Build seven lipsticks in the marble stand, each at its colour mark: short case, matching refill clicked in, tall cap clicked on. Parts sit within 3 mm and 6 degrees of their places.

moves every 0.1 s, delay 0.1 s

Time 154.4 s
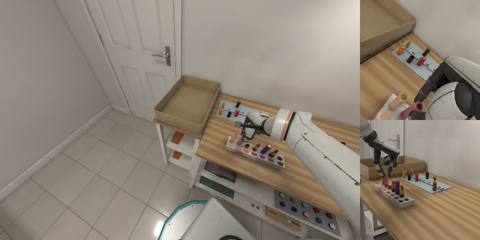C549 R580625335501600504534496594007t522545677i523582678m509564589r486561580l469560572e543531206

R501506499
R501504499
R500504499
R500505499t502513497i502487496
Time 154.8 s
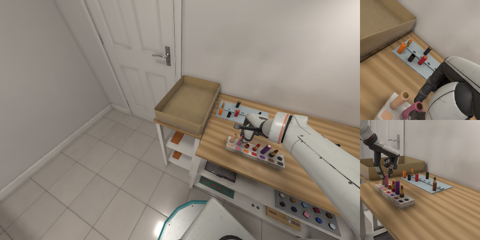C549 R580627335501600504534495594007t522545676i523582678m509564589r486561580l469560572e544531207

Rt502515496i502485495
Rt502517495i503483494
Rt502519495i503481494
Rt502521494i503479493
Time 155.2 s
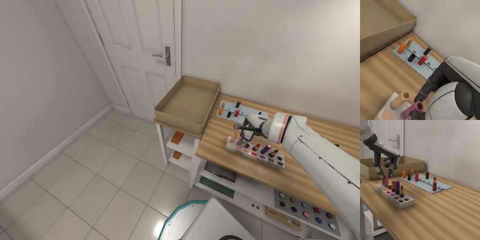C549 R580628336501600505534495594007t522545676i523582678m509564589r486561580l469560572e544531207

R500504499t502522494i503478492
R500505499
R500506499
hold
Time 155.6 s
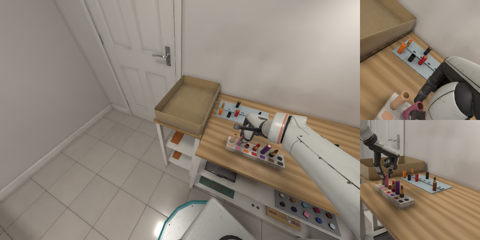C549 R580628336501600505534495594006t521546676i523582679m509564589r486561580l469560572e544531207

hold
R500502499t502516495i502483494
R500499499t501505499i501494499
R501499499t500499500i500501500
